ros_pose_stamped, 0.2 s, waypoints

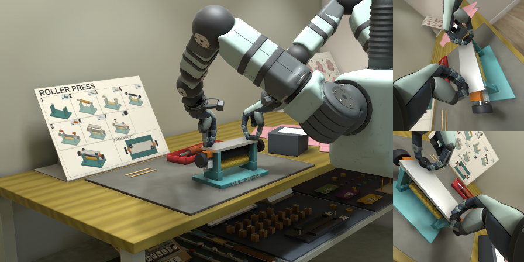R 461 -64 126, 1 2 -100, 100 -3 1, 15, tips 11 26 104, 20 51 105, 6 57 105, -9 36 47. L 515 77 127, -1 0 -100, -35 94 0, 17, tips 12 -25 104, 20 -54 105, 5 -55 105, -8 -36 47. Base. Camera -460 1219 493, 65 -73 -22, -75 -66 -2
right_pose: {position: {x: 0.4613, y: -0.0636, z: 0.1257}, orientation: {x: -0.716, y: -0.698, z: -0.012, w: 0.002}}
right_gripper: {position: 0.0149}
right_thumb: {thumb_x: 0.0113, thumb_y: 0.0263, thumb_z: 0.1037}
right_index: {index_x: 0.0200, index_y: 0.0510, index_z: 0.1050}
right_middle: {middle_x: 0.0063, middle_y: 0.0566, middle_z: 0.1050}
right_ring: {ring_x: -0.0087, ring_y: 0.0360, ring_z: 0.0470}
left_pose: {position: {x: 0.5153, y: 0.0770, z: 0.1268}, orientation: {x: 0.180, y: -0.984, z: -0.001, w: 0.004}}
left_gripper: {position: 0.0166}
left_thumb: {thumb_x: 0.0120, thumb_y: -0.0253, thumb_z: 0.1038}
left_index: {index_x: 0.0197, index_y: -0.0538, index_z: 0.1047}
left_middle: {middle_x: 0.0051, middle_y: -0.0553, middle_z: 0.1051}
left_ring: {ring_x: -0.0084, ring_y: -0.0362, ring_z: 0.0468}
base: {forward: 0.0000, left: 0.0000, turn_left: 0.000}

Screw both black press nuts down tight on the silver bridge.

right_pose: {position: {x: 0.4609, y: -0.0655, z: 0.1251}, orientation: {x: -0.747, y: -0.664, z: -0.010, w: 0.000}}
right_gripper: {position: 0.0001}
right_thumb: {thumb_x: 0.0175, thumb_y: 0.0472, thumb_z: 0.0953}
right_index: {index_x: 0.0181, index_y: 0.0397, index_z: 0.1011}
right_middle: {middle_x: 0.0048, middle_y: 0.0418, middle_z: 0.0985}
right_ring: {ring_x: -0.0087, ring_y: 0.0355, ring_z: 0.0477}
left_pose: {position: {x: 0.5161, y: 0.0779, z: 0.1271}, orientation: {x: 0.179, y: -0.984, z: -0.002, w: 0.003}}
left_gripper: {position: 0.0015}
left_thumb: {thumb_x: 0.0094, thumb_y: -0.0491, thumb_z: 0.0938}
left_index: {index_x: 0.0181, index_y: -0.0423, index_z: 0.1008}
left_middle: {middle_x: 0.0044, middle_y: -0.0420, middle_z: 0.1001}
left_ring: {ring_x: -0.0084, ring_y: -0.0358, ring_z: 0.0472}
